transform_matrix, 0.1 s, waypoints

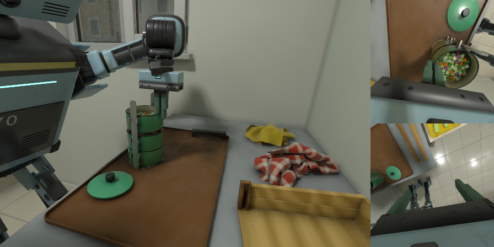R 418 -272 344, 0 0 -100, 0 -100 0, 110. L 481 179 161, -1 0 -100, -98 -18 1, 4. Base. Camera 774 -280 324, -40 85 -33, 90 44 3
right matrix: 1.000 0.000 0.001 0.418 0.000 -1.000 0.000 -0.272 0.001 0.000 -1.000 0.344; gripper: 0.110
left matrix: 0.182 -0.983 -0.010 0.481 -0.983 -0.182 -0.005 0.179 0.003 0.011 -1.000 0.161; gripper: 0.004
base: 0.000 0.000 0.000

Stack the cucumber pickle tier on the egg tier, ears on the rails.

right matrix: 1.000 0.000 0.001 0.418 0.000 -1.000 0.000 -0.272 0.001 0.000 -1.000 0.343
left matrix: 0.181 -0.983 -0.013 0.481 -0.984 -0.180 -0.007 0.179 0.005 0.014 -1.000 0.152; gripper: 0.000
